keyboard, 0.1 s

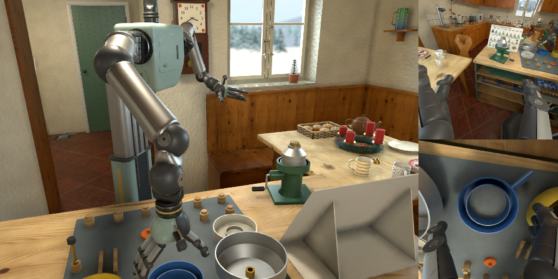R -95 511 589, 0 100 1, -89 1 -46, 126, tips 0 -85 139, 23 83 141, 0 84 141, -23 83 141. L 127 315 1675, 49 27 -83, -86 -1 -51, 126, tips 0 74 145, 23 -103 129, 0 -73 147, -23 -102 129. Base. Camera 607, -1 31 95, 100 2 0

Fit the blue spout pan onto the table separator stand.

R> f1 s1
